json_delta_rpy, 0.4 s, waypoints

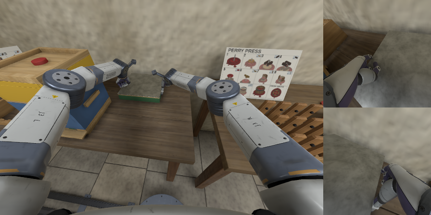R 814 -3 34, 14 29 -95, 98 -16 10, 71, tips 6 -11 122, 10 106 123, 6 43 74, -10 40 66, -22 39 60. L 798 239 46, 4 -29 -96, -68 -71 18, 0, tips 33 -78 94, 21 -128 111, 5 -40 64, -10 -37 59, -22 -38 54. Base. Head 0 46. Camera 131 0 522, 70 0 -72, 0 -100 0

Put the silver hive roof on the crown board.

{"right": {"position": {"x": -4.0, "y": 16.0, "z": 16.0}, "rotation": {"roll": 0.3, "pitch": -0.2, "yaw": 1.0}, "grip": 0.73, "thumb": {"thumb_x": 26.8, "thumb_y": -1.0, "thumb_z": 0.1}, "index": {"index_x": 14.0, "index_y": -0.7, "index_z": 1.3}, "middle": {"middle_x": 0.1, "middle_y": 0.1, "middle_z": 0.9}, "ring": {"ring_x": 0.0, "ring_y": 0.0, "ring_z": 0.1}, "little": {"little_x": 0.2, "little_y": 0.0, "little_z": 0.0}}, "left": {"position": {"x": 2.0, "y": -16.0, "z": 10.0}, "rotation": {"roll": -0.6, "pitch": 0.5, "yaw": -3.3}, "thumb": {"thumb_x": -0.4, "thumb_y": -0.2, "thumb_z": 0.4}, "index": {"index_x": 13.3, "index_y": 41.5, "index_z": 15.4}, "middle": {"middle_x": -0.1, "middle_y": 0.6, "middle_z": 0.7}, "ring": {"ring_x": -0.1, "ring_y": -0.1, "ring_z": -0.1}, "little": {"little_x": 0.2, "little_y": 0.0, "little_z": -0.1}}, "base": {"forward": 0.1, "left": 0.0, "turn_left": 0.0}}
